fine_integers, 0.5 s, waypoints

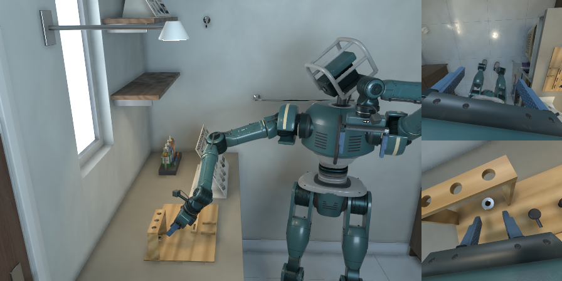R 472 -598 867, 10 -62 -78, -99 -13 -3, 45. L 411 67 1261, 0 0 -100, 0 -100 0, 110. Base. Camera 1573 -35 1683, -89 -31 -34, -33 94 -1
47226,-59768,86701,19591,-17399,7221,4507,41134,6748,126063,31412,25,29,11000,0,0,0

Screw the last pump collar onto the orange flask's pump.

48117,-61910,85684,19902,-16668,7222,4508,41136,6778,126060,31409,28,14,11000,-8,-7,0
